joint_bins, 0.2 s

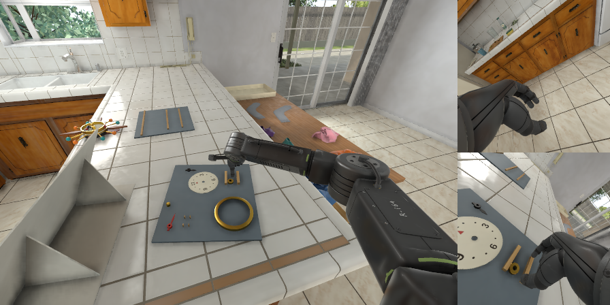R joints 77 37 -86 80 46 -69 70, 656 -207 75, 0 0 -100, 95 -32 0, 22, tips 13 15 104, 13 64 105, 5 36 62, -8 34 56, -18 33 51. L joints 94 110 -98 52 71 -65 54, 132 845 120, 10 -13 -99, 25 -96 15, 33, tips 12 -16 105, 20 -61 105, 5 -62 106, -8 -34 56, -18 -33 50. Torso joints 797. Base. Head -18 36. Camera 136 -24 563, 77 -25 -59, -31 -95 0

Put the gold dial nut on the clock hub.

122 123 126 120 123 135 130 71 128 128 128 128 128 128 128 128 128 128 128 128 128 128 128 128 128 128 128 128 128 128 105 128 128 128 128 128 128 128 128 128 128 128 128 128 128 128 128 128 128 128 128 128
